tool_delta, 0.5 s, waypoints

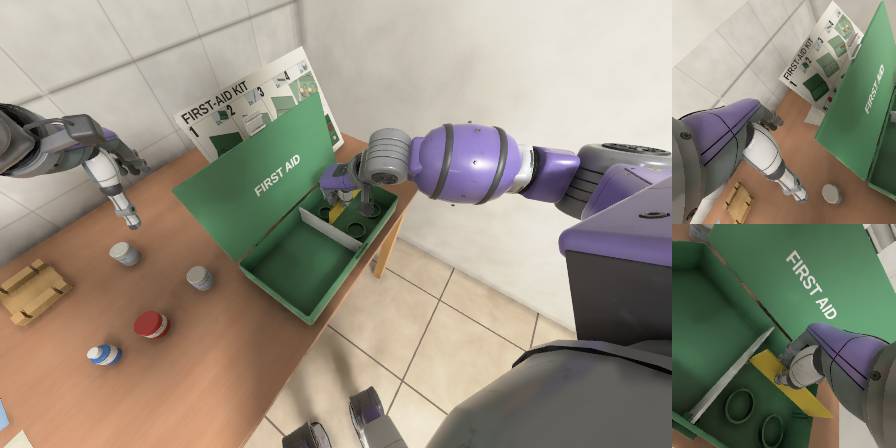R 12 457 384, 15 97 18, -87 4 49, 0, tips 16 40 125, 23 55 125, 7 53 125, -10 43 55. L -308 283 259, 0 100 0, 34 1 -94, 96, tips 15 12 123, 21 -106 124, 4 -106 125, -13 -107 122. Base. Head -25 55. Camera 546, 0 82 57, 100 0 0

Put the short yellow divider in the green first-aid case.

R503500514500500500501t500516494i498493497m498490494r500500500 L500500500 B500500500 E501500
